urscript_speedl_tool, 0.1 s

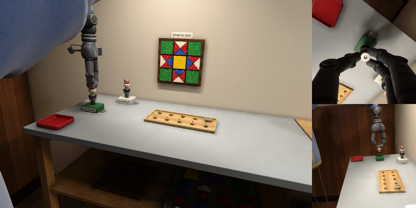R -276 206 899, 0 100 -1, -19 1 98, 12, tips 0 -18 176, 15 17 178, -15 16 177. Camera 331, 1 31 95, 100 -3 0

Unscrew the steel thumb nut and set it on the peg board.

speedl(in_tool([-0.003, -0.007, 0.002, 0.05, 0.04, -1.93]), a=5)
rq_move(255)
set_thumb([0.000, 0.000, 0.000])
set_index([0.000, 0.000, 0.000])
set_middle([0.000, 0.000, 0.000])
